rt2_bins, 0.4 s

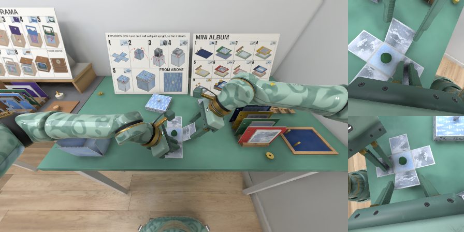R 456 -77 892, 2 50 -87, 100 -4 0, 66. L 403 -6 857, 20 -55 -81, -94 -33 0, 14. Base. Head 0 49. Camera 191 -1 1263, 66 0 -75, 0 -100 0

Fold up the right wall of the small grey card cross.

0 128 133 134 127 127 128 66 128 128 128 128 128 128 223 128 128 128 128 128
